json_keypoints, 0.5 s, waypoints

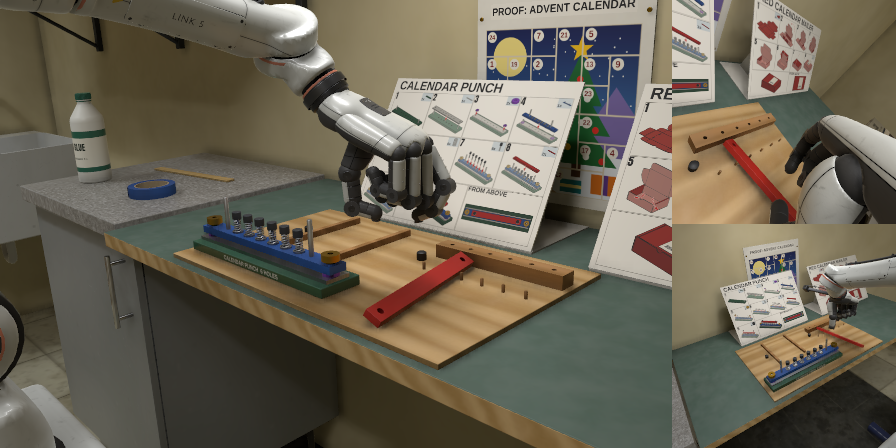R 592 -139 967, 2 -2 -100, 44 -90 3, 24, tips 24 35 154, 24 98 156, 9 62 105, -14 57 94, -30 56 85. Base. Camera -57 -750 1229, 63 72 -28, 74 -67 -5
{"arm": {"points": [589.5, -136.8, 1086.5, 582.7, -119.5, 966.0, 602.1, -158.6, 967.2], "thumb": [23.5, 34.8, 154.2], "index": [23.8, 98.1, 156.2], "middle": [8.7, 61.6, 105.4], "ring": [-14.0, 57.1, 93.8], "little": [-30.1, 55.5, 84.5]}, "base": [0.0, 0.0, 0.000]}

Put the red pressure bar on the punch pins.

{"arm": {"points": [599.8, -178.9, 1023.7, 596.1, -160.3, 903.2, 604.2, -203.4, 904.3], "thumb": [23.5, 34.6, 154.2], "index": [23.8, 98.1, 156.1], "middle": [8.3, 61.6, 104.8], "ring": [-14.0, 57.1, 93.9], "little": [-30.4, 56.2, 84.0]}, "base": [-0.1, 0.0, 0.000]}
